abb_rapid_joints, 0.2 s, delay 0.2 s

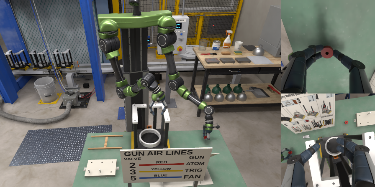R joints -29 16 119 17 -95 133, 530 26 384, 32 -9 -94, -24 -97 2, 43, tips 0 -30 145, 12 29 147, -12 30 146. L joints 33 14 63 37 -55 113, 528 449 37, 0 0 -100, 95 -30 0, 23, tips 0 20 144, 12 -20 146, -12 -21 146. Torso joints 748. Base. Camera 1478 -297 1221, -81 18 -56, 22 97 -2
T_ROB_R: MoveAbsJ [-28.7,16.3,118.9,17.0,-94.9,133.2], vmax, fine, tool0;
T_ROB_R: g_MoveTo 42.8;
T_ROB_R: Set_thumb [0.0,-30.4,145.4];
T_ROB_R: Set_index [11.5,29.5,146.8];
T_ROB_R: Set_middle [-11.5,29.5,146.3];
T_ROB_L: MoveAbsJ [33.2,13.9,63.1,37.4,-55.1,113.3], vmax, fine, tool0;
T_ROB_L: g_MoveTo 22.8;
T_ROB_L: Set_thumb [0.0,19.5,144.3];
T_ROB_L: Set_index [11.5,-19.9,146.2];
T_ROB_L: Set_middle [-11.5,-20.8,146.0];
Set_torso [748.4];
Set_base [0.0,0.0,0.0];

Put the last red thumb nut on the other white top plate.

T_ROB_R: MoveAbsJ [-18.8,10.8,111.5,18.4,-74.2,132.2], vmax, fine, tool0;
T_ROB_R: g_MoveTo 43.1;
T_ROB_R: Set_thumb [0.0,-30.6,145.4];
T_ROB_R: Set_index [11.5,29.1,146.9];
T_ROB_R: Set_middle [-11.5,29.6,146.2];
T_ROB_L: MoveAbsJ [24.0,11.8,77.0,29.5,-60.0,130.2], vmax, fine, tool0;
T_ROB_L: g_MoveTo 8.0;
T_ROB_L: Set_thumb [0.0,5.7,139.3];
T_ROB_L: Set_index [11.5,-7.3,142.3];
T_ROB_L: Set_middle [-11.5,-8.3,142.1];
Set_base [0.1,0.1,0.0];
